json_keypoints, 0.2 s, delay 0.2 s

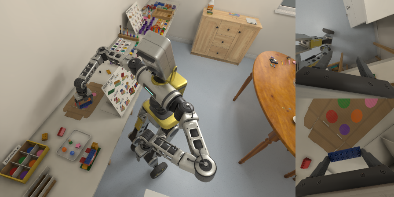R 385 -376 888, 0 0 -100, -100 -6 0, 95. L 279 210 947, 0 0 -100, 100 7 0, 74. Base. Camera 588 495 1892, -47 -49 -74, -79 61 10
{"right": {"points": [384.9, -375.4, 1008.1, 441.9, -371.9, 888.0, 327.4, -379.2, 888.2]}, "left": {"points": [279.5, 210.2, 1066.9, 326.2, 213.6, 946.8, 232.0, 207.2, 947.1]}, "base": [0.0, 0.0, 0.000]}

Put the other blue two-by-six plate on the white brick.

{"right": {"points": [440.2, -275.5, 1009.4, 491.5, -262.0, 889.7, 390.3, -289.0, 889.1]}, "left": {"points": [279.8, 210.4, 1066.9, 326.3, 213.7, 946.7, 232.1, 207.2, 947.1]}, "base": [-0.2, 0.0, 0.000]}
